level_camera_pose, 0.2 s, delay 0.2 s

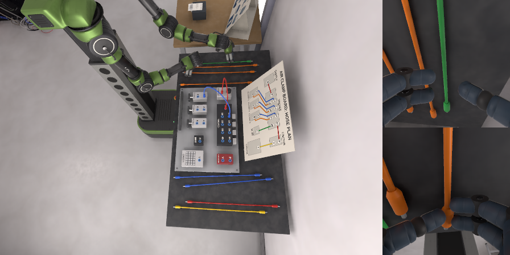R -166 1185 848, -34 94 -6, 4 -5 -100, 4, tips 0 -9 127, 12 12 130, -12 12 132. L 165 1155 923, 33 94 -11, 16 5 99, 24, tips 0 22 129, 12 -20 130, -12 -20 130. Base. Camera 2014, -11 94 33, 99 11 0
R458796462466594494504495400004t500500500i500500500m500500500 L541789481533594489516505599024t500500500i500500500m500500500 B500500500

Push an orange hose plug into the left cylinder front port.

R435793464466594492508495400000t500507496i500493497m500491495 L539789467533594489516505599025
